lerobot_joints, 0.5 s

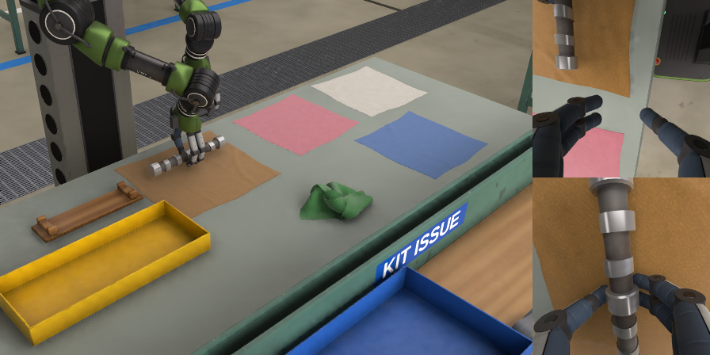R joints -39 7 62 26 -100 39, 313 30 824, 0 0 -100, 100 -4 0, 23, tips 0 -19 144, 12 20 146, -12 20 146. L joints -16 -35 110 5 -98 13, 205 185 882, 28 -1 -96, -96 4 -28, 44, tips 0 31 146, 12 -30 147, -12 -30 147. Torso joints 830. Base. Camera 1490 -889 1724, -58 60 -54, 71 70 2
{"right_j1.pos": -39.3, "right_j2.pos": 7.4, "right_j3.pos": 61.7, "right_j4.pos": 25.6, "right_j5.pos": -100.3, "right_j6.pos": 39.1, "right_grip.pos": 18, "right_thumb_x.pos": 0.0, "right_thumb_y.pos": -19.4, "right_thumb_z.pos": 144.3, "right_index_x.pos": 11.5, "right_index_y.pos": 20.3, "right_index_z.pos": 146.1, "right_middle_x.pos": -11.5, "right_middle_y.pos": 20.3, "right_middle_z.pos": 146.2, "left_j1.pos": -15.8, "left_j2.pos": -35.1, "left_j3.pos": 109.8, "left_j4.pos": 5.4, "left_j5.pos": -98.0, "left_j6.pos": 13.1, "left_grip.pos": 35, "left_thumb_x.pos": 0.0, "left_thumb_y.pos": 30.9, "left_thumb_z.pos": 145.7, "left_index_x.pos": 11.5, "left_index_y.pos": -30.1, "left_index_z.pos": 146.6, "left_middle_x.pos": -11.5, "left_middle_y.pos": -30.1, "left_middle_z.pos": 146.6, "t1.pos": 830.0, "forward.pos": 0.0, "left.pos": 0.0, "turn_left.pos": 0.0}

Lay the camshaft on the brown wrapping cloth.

{"right_j1.pos": -39.4, "right_j2.pos": 7.7, "right_j3.pos": 60.7, "right_j4.pos": 25.5, "right_j5.pos": -99.6, "right_j6.pos": 38.8, "right_grip.pos": 6, "right_thumb_x.pos": 0.0, "right_thumb_y.pos": 10.2, "right_thumb_z.pos": 129.5, "right_index_x.pos": 11.5, "right_index_y.pos": -5.4, "right_index_z.pos": 135.7, "right_middle_x.pos": -11.5, "right_middle_y.pos": -5.7, "right_middle_z.pos": 134.2, "left_j1.pos": -15.8, "left_j2.pos": -35.1, "left_j3.pos": 109.7, "left_j4.pos": 5.4, "left_j5.pos": -97.9, "left_j6.pos": 13.1, "left_grip.pos": 35, "left_thumb_x.pos": 0.0, "left_thumb_y.pos": 31.2, "left_thumb_z.pos": 145.8, "left_index_x.pos": 11.5, "left_index_y.pos": -30.5, "left_index_z.pos": 146.7, "left_middle_x.pos": -11.5, "left_middle_y.pos": -30.5, "left_middle_z.pos": 146.7, "t1.pos": 830.3, "forward.pos": 0.1, "left.pos": -0.1, "turn_left.pos": 0.0}
